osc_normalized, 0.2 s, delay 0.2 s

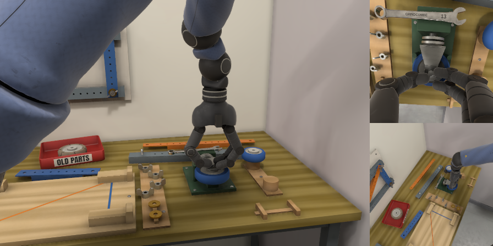R 402 -709 70, -1 1 -100, -14 -99 -1, 6, tips 0 -15 159, 15 13 160, -15 13 161. Base. Camera -316 -415 434, 91 -28 -30, -30 -96 -2

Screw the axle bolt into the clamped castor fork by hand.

[0.006, 0.006, -0.003, -0.012, -0.001, -0.178, 0.99, 0.000, 0.029, -0.017, 0.000, 0.010, -0.009, 0.000, 0.009, -0.007, 0.000, 0.000, 0.000]
